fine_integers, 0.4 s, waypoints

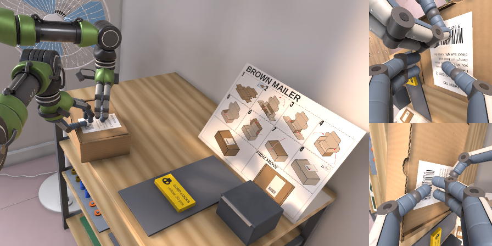R 439 -61 869, 71 -12 -69, 68 -12 72, 1, tips 0 -8 144, 12 10 146, -12 10 146. L 480 -92 885, -54 -46 -70, 54 45 -71, 31, tips 0 26 146, 12 -23 146, -12 -23 146. Base. Camera -100 -666 1433, 74 38 -56, 54 -83 15
43936,-6093,86850,18669,15756,6728,145,0,-816,14397,1152,1034,14610,-1151,1044,14620,48011,-9165,88454,-11080,-23924,9989,3138,0,2569,14614,1152,-2297,14628,-1151,-2260,14634,0,0,0

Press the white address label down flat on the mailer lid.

43878,-6073,86333,18698,15766,6718,2222,0,-2878,15009,1151,1071,14624,-1151,1072,14633,50737,-11082,87983,-11013,-23814,10070,4206,0,3637,14827,1151,-2292,14624,-1151,-2296,14643,-11,-4,-5
